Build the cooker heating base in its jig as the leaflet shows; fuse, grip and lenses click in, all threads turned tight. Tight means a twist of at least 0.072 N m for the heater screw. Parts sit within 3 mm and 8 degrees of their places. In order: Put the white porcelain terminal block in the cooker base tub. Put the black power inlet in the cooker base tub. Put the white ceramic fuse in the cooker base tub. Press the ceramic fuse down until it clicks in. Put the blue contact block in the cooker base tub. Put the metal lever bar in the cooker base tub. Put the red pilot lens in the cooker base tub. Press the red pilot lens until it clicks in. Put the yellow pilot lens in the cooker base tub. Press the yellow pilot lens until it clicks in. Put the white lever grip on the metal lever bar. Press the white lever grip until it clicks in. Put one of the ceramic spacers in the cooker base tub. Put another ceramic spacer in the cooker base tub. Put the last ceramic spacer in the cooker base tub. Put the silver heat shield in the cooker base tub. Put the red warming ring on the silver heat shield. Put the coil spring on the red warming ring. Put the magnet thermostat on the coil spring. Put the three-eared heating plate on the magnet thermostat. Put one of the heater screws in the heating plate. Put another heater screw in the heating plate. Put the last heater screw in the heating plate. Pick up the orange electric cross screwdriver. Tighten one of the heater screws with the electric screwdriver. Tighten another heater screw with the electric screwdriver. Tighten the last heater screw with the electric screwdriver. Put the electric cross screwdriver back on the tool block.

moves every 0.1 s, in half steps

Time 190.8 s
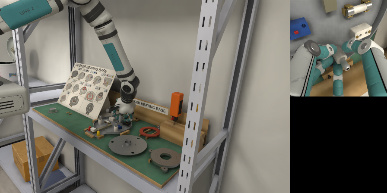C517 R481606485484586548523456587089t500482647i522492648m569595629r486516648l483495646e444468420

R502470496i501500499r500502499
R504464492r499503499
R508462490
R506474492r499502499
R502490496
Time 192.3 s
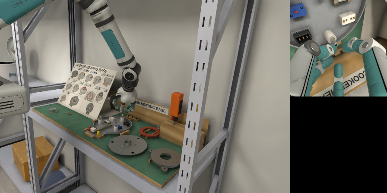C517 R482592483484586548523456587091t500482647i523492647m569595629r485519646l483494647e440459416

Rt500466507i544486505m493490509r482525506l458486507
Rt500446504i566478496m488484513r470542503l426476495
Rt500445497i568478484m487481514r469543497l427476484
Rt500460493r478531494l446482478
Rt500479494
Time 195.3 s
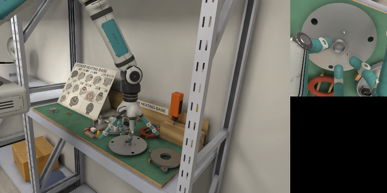C517 R494599427500600500474500596041t500469647i613464629m516522647r484522647l387463629e441453402

Rt500501500m500499500r501499500l500500499
Rt500502500l499500499
Rt500507498i499500501m497495498r503496498l500500501
Rt500499500i499500500m500501500r499501500l499500500
Rt500500501i500500499
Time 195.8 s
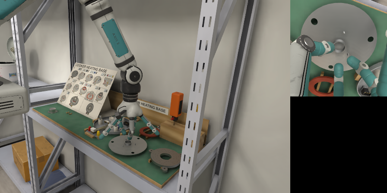C517 R494599427500600500474500596031t500475645i612464630m514518645r487518645l387463629e441453402

hold
Ri502499498
Ri502499498
hold
Ri504499496
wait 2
R498506498
R498518498
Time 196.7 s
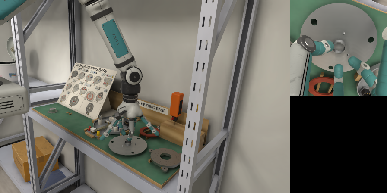C517 R494600427500600500474500596036t500474646i609465633m515521646r485521646l387464629e441453402

R498526498498500500500
R498528498
R498526498
R498520498
R498512498
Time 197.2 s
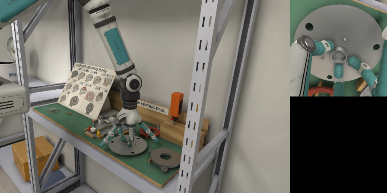C517 R494607427500600499474501596036t500474646i609465633m515521646r485521646l387464629e445458404

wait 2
Rt500502500m500499500r501499500
Rt500504500m498497500r502497500
Rt500505500
Rt500504500m498497500r502497500
Rt500504500m498497500r502497500
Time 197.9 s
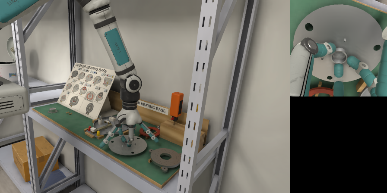C517 R493607426500600499474501596029t500479646i609465633m514519646r487518646l387464629e445458404

Rt500504500m498497500r502497500
Rt500499500m500501500r502497500
Rt500505497i503499497m497496498r503496498l501500501
Rt500514492i500500499m493490494r507490494l503501503
Rt500523486i497501502m489484489r511485489l506502506
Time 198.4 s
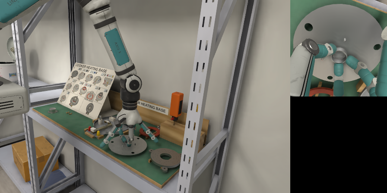C517 R494607426500600500474501596024t500481646i607465634m512517646r489516646l389464631e445458404

Ri495501504m489484489r511485489l507502506
Ri496501503l507502506
Rt500521487i498501502l506502505
Ri499501501l506502504
hold
hold
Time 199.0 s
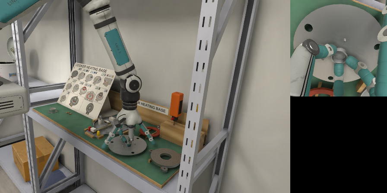C517 R493608426500600499474501596023t500481646i601468639m512517645r489516645l400468640e445458405

R498474502i499500501r510485490l505502503
R496450510l506502504
R482436541
R469438575
R458454598
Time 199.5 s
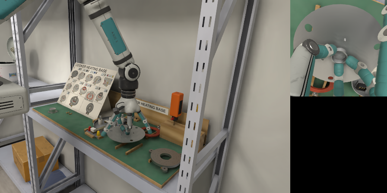C517 R490596435500600500474501596023t500481646i600468640m512517646r489515645l406470643e437451406

R451474606
R445490608
R443498606
R444504594
R449508576
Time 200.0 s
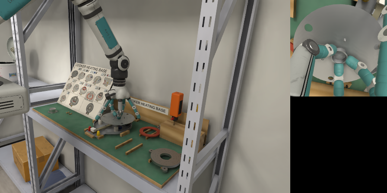C517 R476593464500600499474501596023t500481646i600468640m512517646r489515645l406470644e429453419

R460510552
R471508533
R483506515
hold
hold
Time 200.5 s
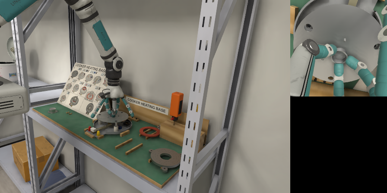C517 R470596473500600499474501596023t500481646i600468640m512517646r489515645l406470644e427455424

hold
hold
R502498498500502502500
R504500498500504502500m490483490
R502504496
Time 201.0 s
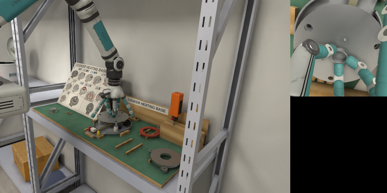C517 R470596473499600499475501597023t500481646i600468640m512517646r489515645l406470644e427455424

R500504496
R500504498
R500502498
R500504498
R500508498
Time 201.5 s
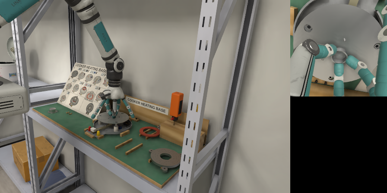C517 R470597473499600500475500597023t500481646i600468640m512516646r489516645l406470644e428456425

R500514498
R500516498t500520488m489482488r508484490
R500524498
R500530498t500520488m488484488r510485490
R500532498
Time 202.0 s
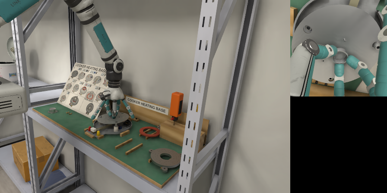C517 R470598473500600499476501597023t500483644i600468640m513518647r490516645l406470644e428457426

hold
hold
hold
R500522498502500506500
R500514498502500510500
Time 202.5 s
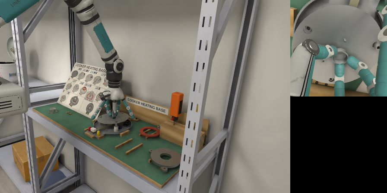C517 R470598473499600499476500597023t500483644i600468640m513518646r490517644l406470644e428457426

R502506496501502512500
R502500496503502512500
R502492496503502512500
R502486496504502510500
Rm491487492r510483489
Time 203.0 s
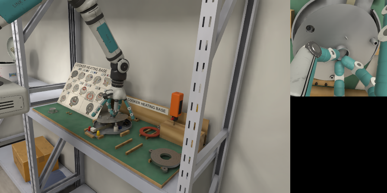C517 R471596473490600501478497598000t500495638i600468640m506506639r494509641l406470644e430457424

R498494496502500502500t500512492m494492495r508487491
R498498498t500505497r505493495
Rt500486509i513496489m506510507r495508506l481494485
Rt500490509m504508507r497506506
Rt500495507m502506506r499504505
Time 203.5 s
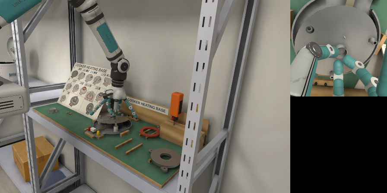C517 R471596473490599502478496598014t500486646i610465632m510513645r491512646l391465632e430457424

Rt500504502m499500502r501500502
Rt500508500i502499498m498497501r502497501
Rt500507500m497496500r503496500
Rt500505500m497496500r503495500
Rm497495500r504495500
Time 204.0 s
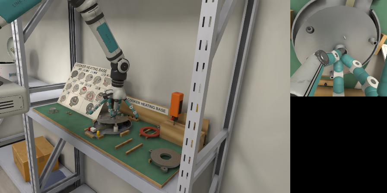C517 R471596473490599502478496598003t500495647i613463629m507510647r493508647l387464629e430457424

R498498500496498496500t500493500m500500499r499501500
R496498502490496492500t500489500m502504499r497505499
R494498506487496487500t500487499m504507499r495508498
R492500506485496485500t500488499m506509500r494510499
R492500506485494485500t500489500m507510501r493510501
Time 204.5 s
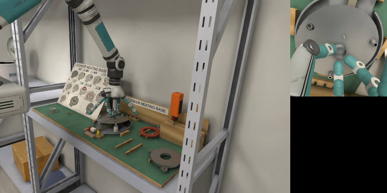C517 R469596474499600491475509596024t500479646i613463629m512516646r488515646l387464629e427457427

R494498504485494485500r495508501
R496498504489496487500m503504500
Rr499502500
Rt500499500
hold
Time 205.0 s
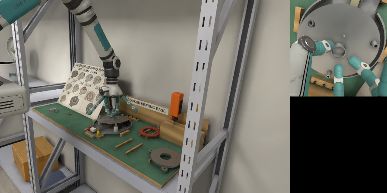C517 R469596475506599484474517595037t500474647i613463629m516521646r485521647l387464629e425458430

hold
hold
R500506496
R500512494
R500512494
R500510494
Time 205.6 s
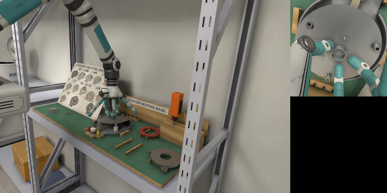C517 R469598474506599484474517595037t500473647i613463629m516521646r485521647l387464629e425459431

R500508496
R500506496
hold
R500500496
hold
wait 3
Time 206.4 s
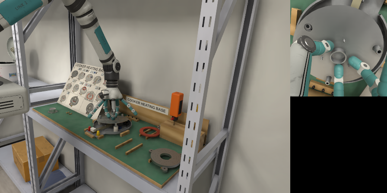C517 R469600474506599484474517595037t500474647i613463629m516521646r485521647l387464629e426460431

Rt500502500m499499500r501498500
Rt500505500m497496500r503496500
Rt500505500r503496500
Rt500505500m497496500r503495500
Rt500505500m497496500r503495500
Rt500501500m497496500r500499500
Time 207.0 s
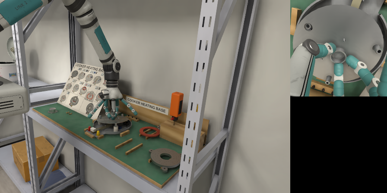C517 R469600474506599484474517595026t500479648i613463629m512517647r488517648l387464629e426460431

Rt500505498m498497499r503496498
Rt500514492i496501504m494491494r508490493l502500502
Rt500522487i494502505m489486489r512484489l504501504
Rt500523485i494502505m488484488r513482487l506502505
Ri494502505l506502505
Ri494502505l506502505
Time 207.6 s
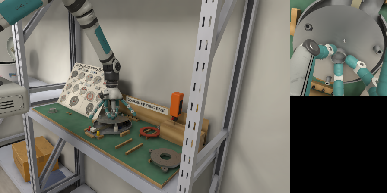C517 R469600474506599484474517595023t500481646i606465635m512515646r488516646l393465633e426460431

Ri494502505l506502505
Rt500521487i494502504l506502504
Ri495502504l506502504
Ri496501503m487485489r513483488l506502504
Ri497501502l507502504
